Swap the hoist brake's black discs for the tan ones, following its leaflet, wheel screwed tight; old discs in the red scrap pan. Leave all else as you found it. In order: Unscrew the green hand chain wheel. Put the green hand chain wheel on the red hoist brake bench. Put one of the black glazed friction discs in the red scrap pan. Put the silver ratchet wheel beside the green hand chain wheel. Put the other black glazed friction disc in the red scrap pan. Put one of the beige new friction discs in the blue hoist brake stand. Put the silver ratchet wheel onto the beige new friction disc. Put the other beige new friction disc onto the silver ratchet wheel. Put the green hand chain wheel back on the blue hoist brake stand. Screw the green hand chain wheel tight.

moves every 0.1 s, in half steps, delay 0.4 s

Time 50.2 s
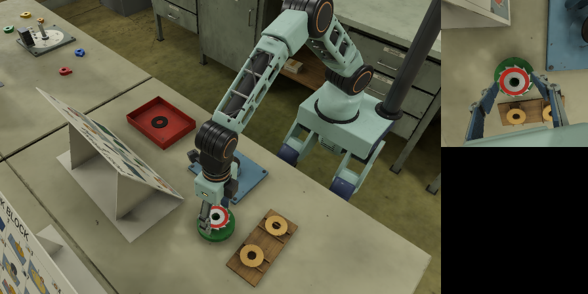C548 R502691362500600500553500585087e552586426

R505444514
R508434533500500500480
R516446560
R520470584
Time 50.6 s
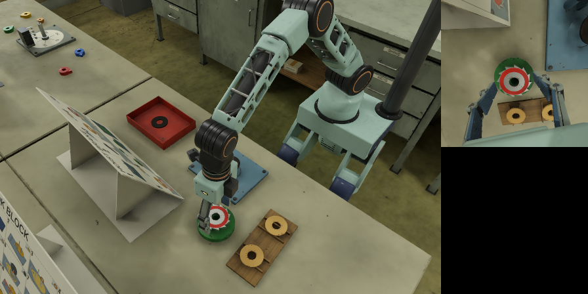C548 R502689362500600500553500585088e553585426

R521486594
R522496597
R524500599
R522502597
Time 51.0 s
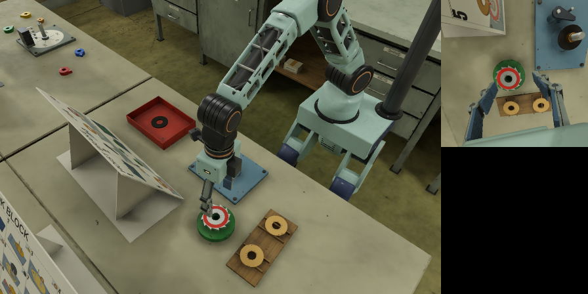C548 R504677370499600500553501585081e558578433

R522506592
R520512584
R514518557
R507520529
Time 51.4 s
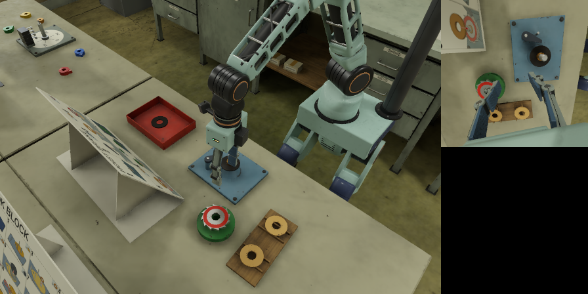C548 R509675390499600499553501585068e568569445

R501514511
hold
hold
hold
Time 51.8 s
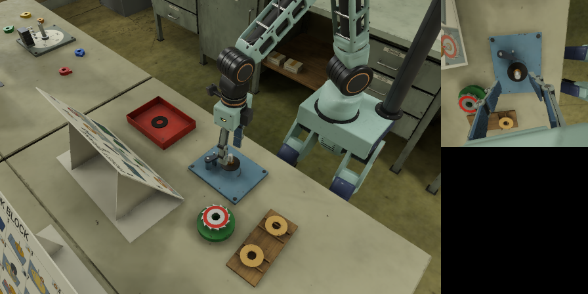C548 R513678408499600499553501585068e576565452

R501522498
R500542500
R498544499
R500532500
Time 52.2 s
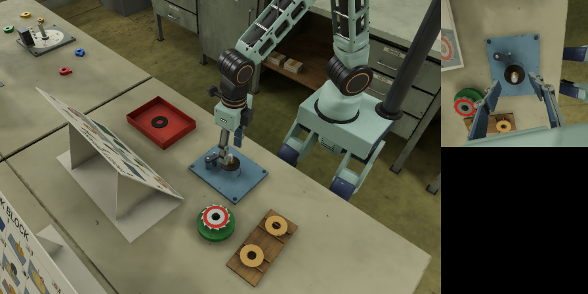C548 R513679409500600500553500585068e576565452

R502522501
R500516500
R500512500
R500508500
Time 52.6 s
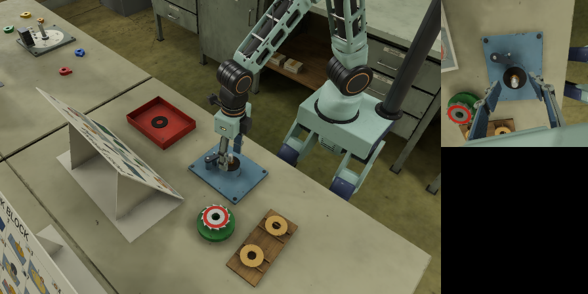C548 R513687409500600500553500585068e572566451

hold
hold
R500500500500500500486
hold
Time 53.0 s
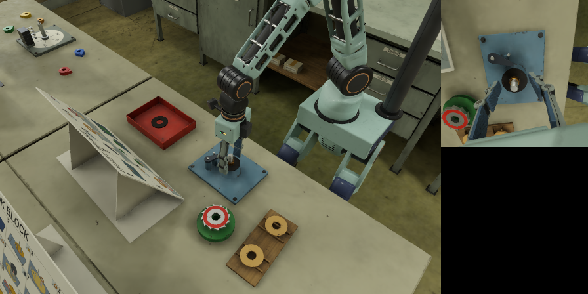C548 R513690409500600500553500585068e570567450

hold
hold
R500498500
R500486500
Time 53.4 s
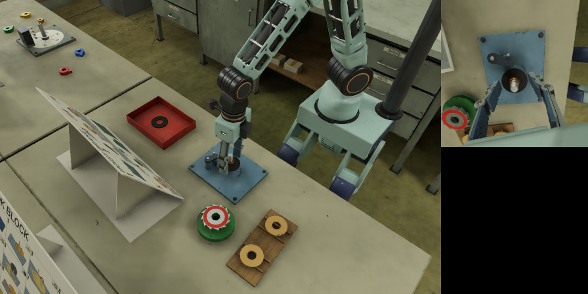C548 R513691409500600500553500585063e570567450

R500468500
R500442500
R495426505
R470438527501502498500
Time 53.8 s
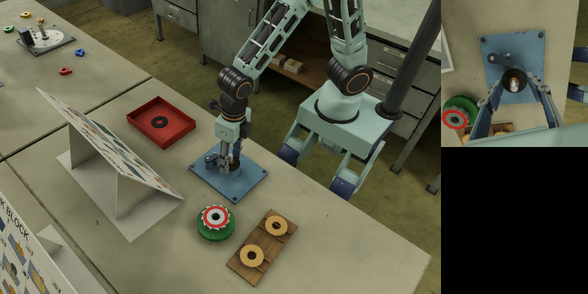C548 R513690409500600500553500585058e570567450

R443464551501504498500
R424486569501506498500
R418496576500508500500
R416500575501508502500
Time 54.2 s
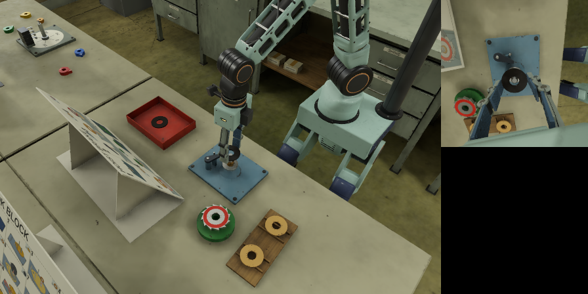C548 R512677410499600500553501585058e576565452

R418500576501508502500
R416500577501508502500
R418500576500508500500
R416504575500508500500
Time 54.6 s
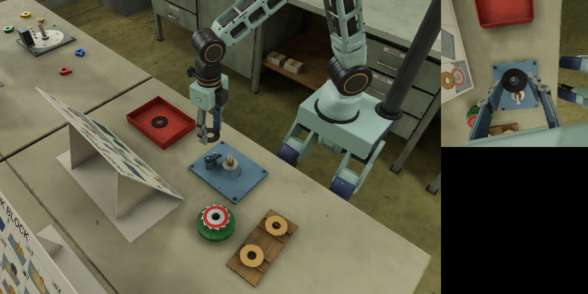C548 R496674425501600499558500582058e570567455

R419514574501510502500
R432540563501510502500
R449562547501508502500
R468564527501506502500
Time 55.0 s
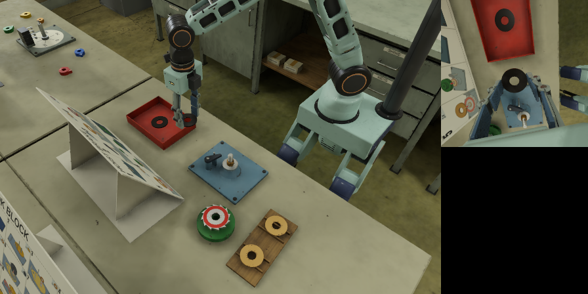C548 R478674441501600499562500578058e559572459

R490546508499504502500
R501522498
hold
hold
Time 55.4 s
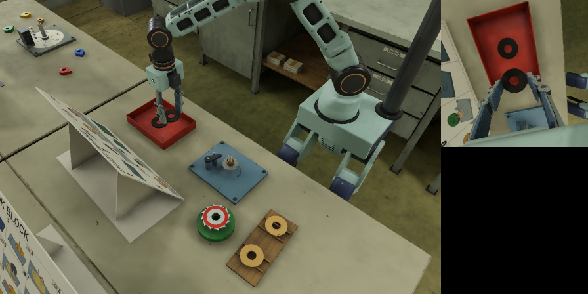C548 R464684453501600500567499574058e546581463

hold
R500524500
R499546502
R499548502
R499534502
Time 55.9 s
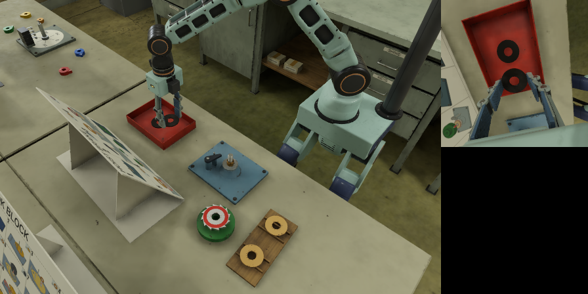C548 R463688454500600500568500573058e543583463

R500526500
R498520499
R500512500
R500508500
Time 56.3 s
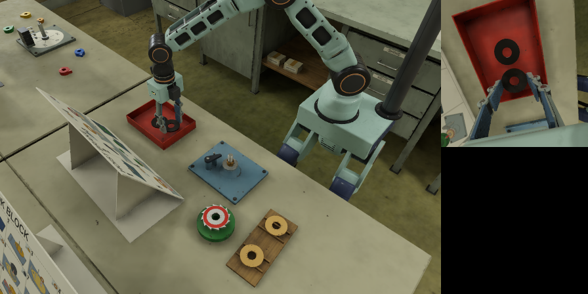C548 R463696454501600500568500573058e541585463

hold
R500502500500500500512
hold
hold
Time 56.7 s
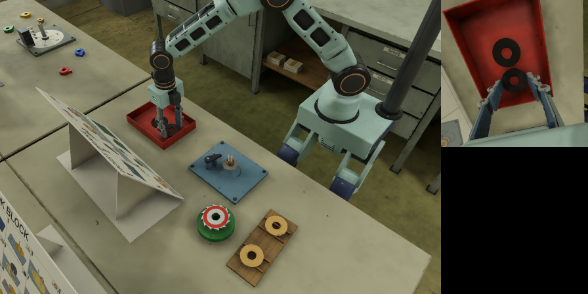C548 R463700454500600500568500573058e539587463

hold
R500498500
R500490500
R500478500
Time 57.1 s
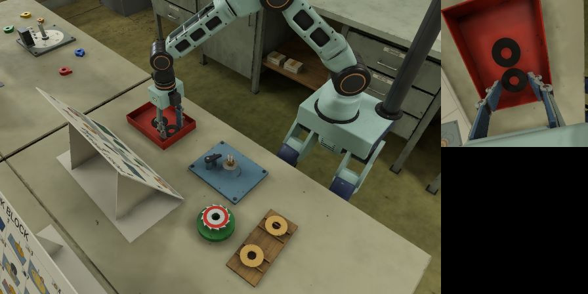C548 R463701454500600500568500573070e539587463

R500456500
R502438499
R504420491
R510410478
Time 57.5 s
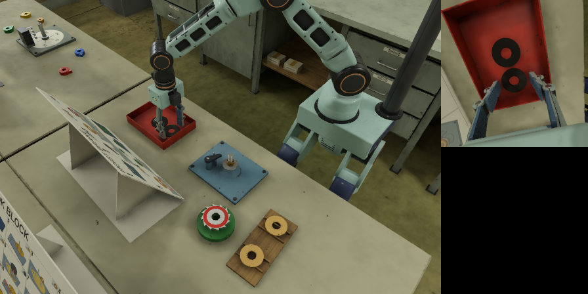C548 R463700454500600500568500573071e539587463

R527424451
R540444426
R549470407
R550492403
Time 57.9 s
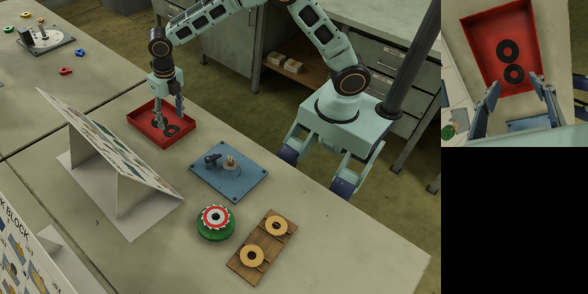C548 R464687453500600500568500573070e544582463

R553500400
R555500401
R553500400
R550500401
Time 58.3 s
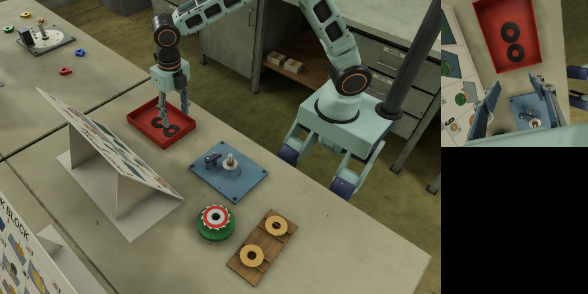C548 R471675439500600500568500573070e553576458

R552502402
R553500400
R552500402
R552500402
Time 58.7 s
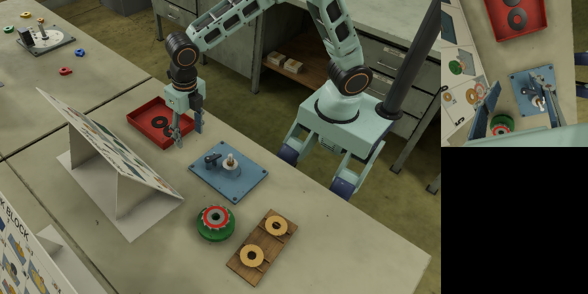C548 R483675417500600500568500573070e558573451

R553500400498500499500
R553500398
R552500402
R552500402
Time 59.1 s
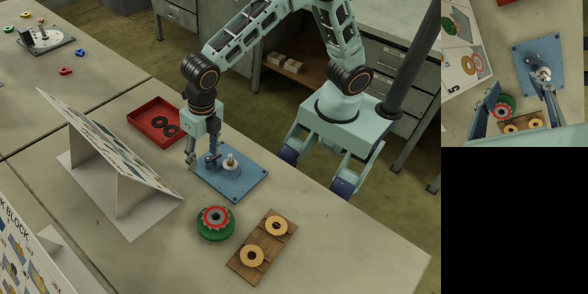C548 R495675396500600501568500573070e561573443

R555500401
R552502402
R552508402
R549518405
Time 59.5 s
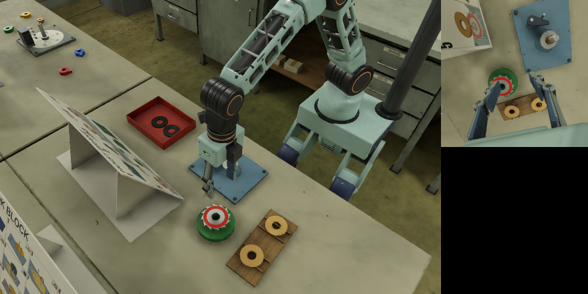C548 R507675374500600500568500573070e563575435

R540544426
R529568445
R516568469
R505548489
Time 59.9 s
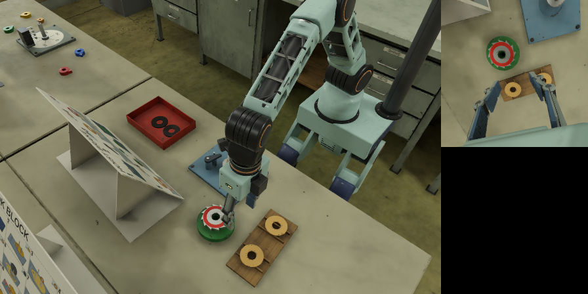C548 R519675352500600501568500573070e563580423

R501524498
hold
hold
R499498502
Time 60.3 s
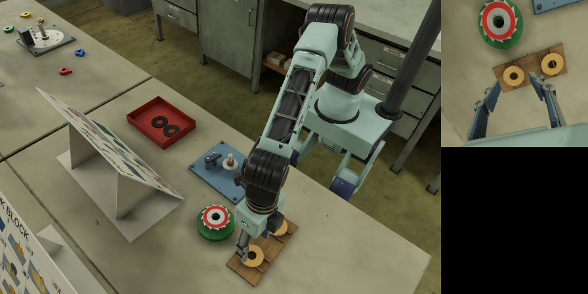C548 R525688340500600501568499573070e562587413

hold
hold
R498516499
R499530498
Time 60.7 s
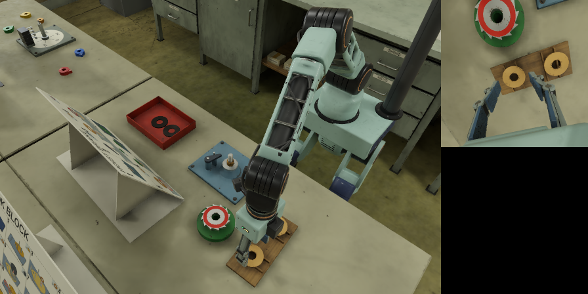C548 R526691339500600500568500573070e561588413

R499530498
R501520498
R500512500
R500508500
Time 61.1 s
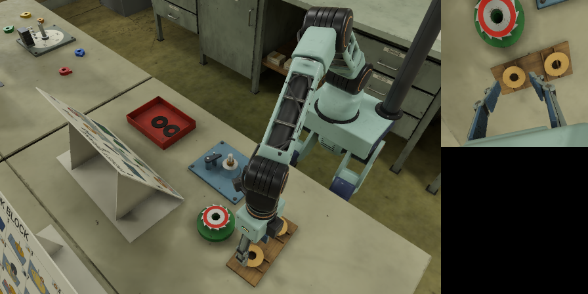C548 R525692339500600500568500573070e561588412

R498504499
hold
R500502500
R500500500500500500484
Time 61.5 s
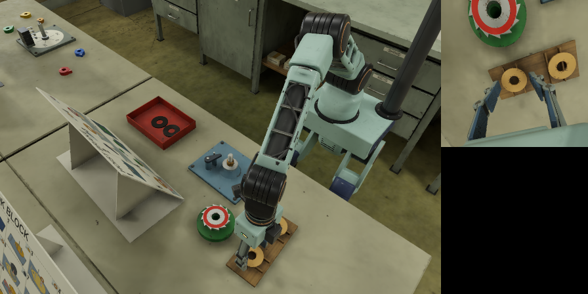C548 R525697339500600500568500573070e560590411

hold
R500500500
hold
R500500500
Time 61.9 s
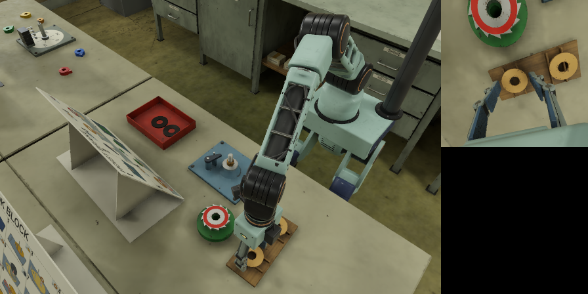C548 R525698339500600500568500573070e560590411

R500494500500500500495
R500484500
R500466500
R499452502
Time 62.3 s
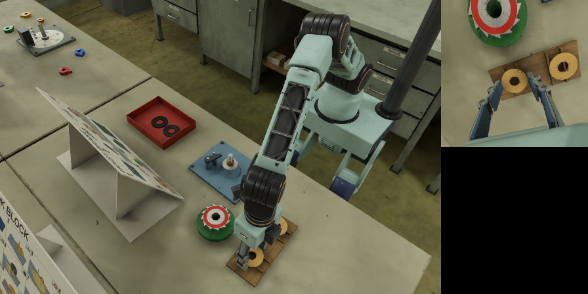C548 R525697339500600500568500573059e560590411

R500434508
R497420520
R492424547
R489444574
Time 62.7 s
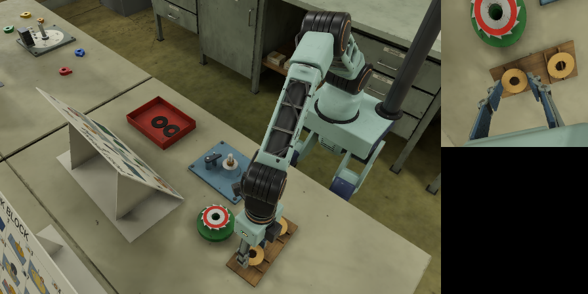C548 R525694339500600500568500573059e561589412

R487468592
R484486601
R482498603
R482500603
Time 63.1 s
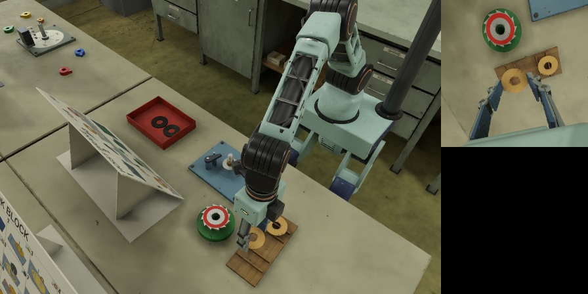C548 R524678344499600500568501573059e564582419

R484500603
R483500605
R483500605
R482502603
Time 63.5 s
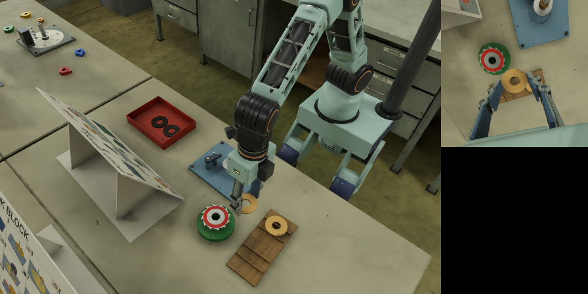C548 R521674366500600499568501573059e568572433

R485504599
R485508591
R489514565
R493518535
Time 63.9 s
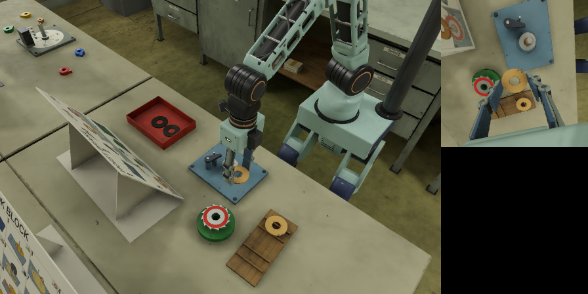C548 R517674388500600499568501573059e574567445

R496512514
hold
hold
hold
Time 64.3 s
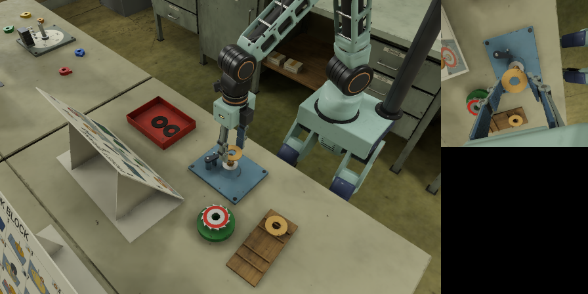C548 R514676407500600499568500573059e578564451

R500512500
R501522498
R501526498
R500524500
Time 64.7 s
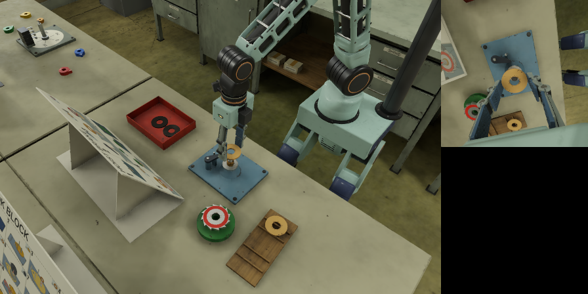C548 R513677409500600500568500573059e578564451

R500522500
R500524500
R500524500
R500522500
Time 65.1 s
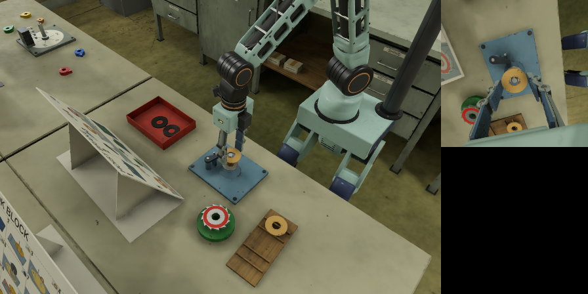C548 R513682409500600500568500573059e576565451

R500518500
R500516500
R501516498
R501518498
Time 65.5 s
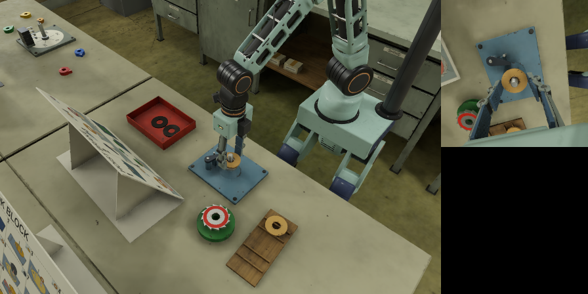C548 R513687409500600500568500573059e573566450

R501516498
R501506498
R501504498
hold
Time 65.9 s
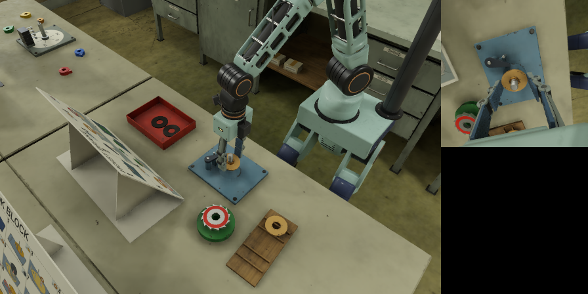C548 R513689409500600500568500573059e572567449

hold
R500500500500500500500
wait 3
R500500500500500500510
R500500500500500500509
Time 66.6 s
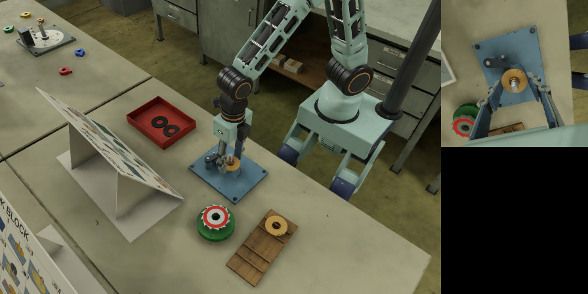C548 R513691409500600500568500573059e571567448

hold
hold
R500496500
R500484500
R500466500
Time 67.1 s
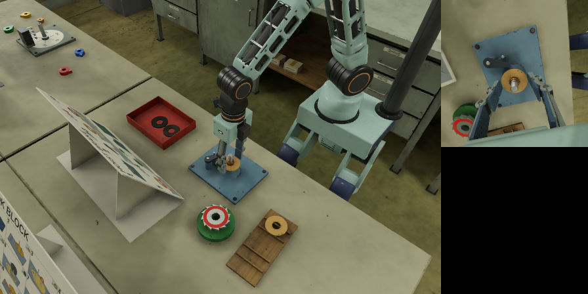C548 R513691409500600500568500573068e571567448

R502440501
R499430487
R490448458500498500500
R483472430500494500521
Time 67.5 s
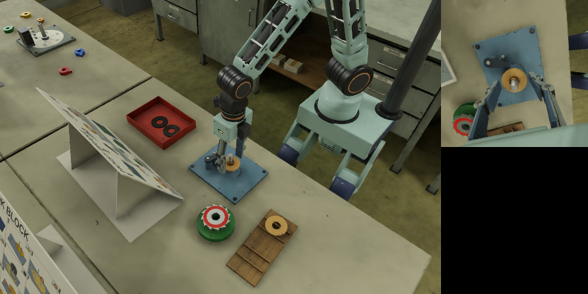C548 R513689409500600500568500573068e572567449

R479490414501492498500
R478498408500490500500
R477502405500490500500
R478502408500490500500
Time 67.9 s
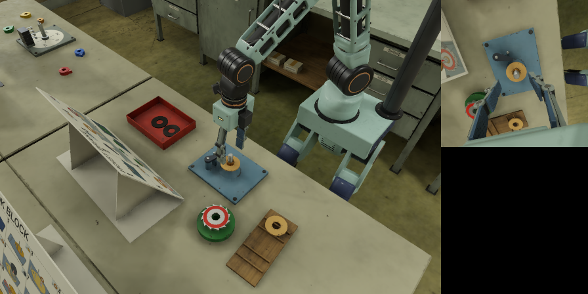C548 R512676405500600500568500573068e576565450

R478504408498490501500
R478510410498490501500
R480526425498492501500
R486536443498492501500
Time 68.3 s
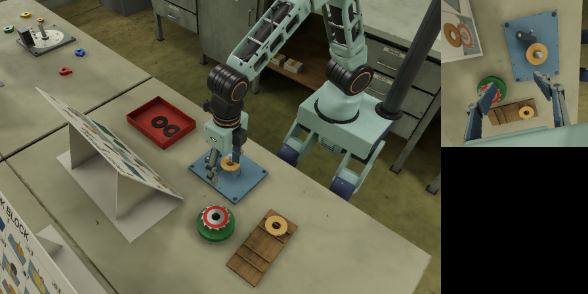C548 R508675386500600501563499578089e567571441

R492534467499492502500
R497524489
R499512498498498499500
hold
